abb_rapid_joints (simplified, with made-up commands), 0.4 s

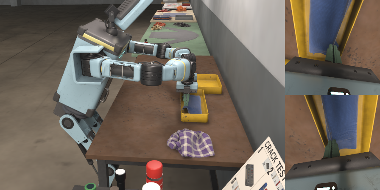R joints 117 28 -98 90 -89 83 -27, 535 -124 53, -1 0 -100, 100 0 -1, 2. L joints 105 14 -81 81 79 -94 -24, 541 34 53, 0 0 -100, -100 0 0, 2. Torso joints 416. Base. Camera 493 -1640 701, -12 92 -37, 99 12 -1
T_ROB_R: MoveAbsJ [116.9,27.7,-97.8,90.4,-88.6,82.9,-27.4], v10, fine, tool0;
T_ROB_R: g_MoveTo 2.0;
T_ROB_L: MoveAbsJ [105.2,13.8,-81.0,80.6,78.8,-94.2,-24.5], v10, fine, tool0;
T_ROB_L: g_MoveTo 2.0;
Set_torso [415.5];
Set_base [0.0,0.0,0.0];

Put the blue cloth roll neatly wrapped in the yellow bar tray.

T_ROB_R: MoveAbsJ [116.6,27.6,-98.0,90.2,-88.8,82.7,-27.5], v10, fine, tool0;
T_ROB_R: g_MoveTo 0.0;
T_ROB_L: MoveAbsJ [104.9,13.7,-81.2,80.6,78.5,-94.0,-24.4], v10, fine, tool0;
T_ROB_L: g_MoveTo 3.1;
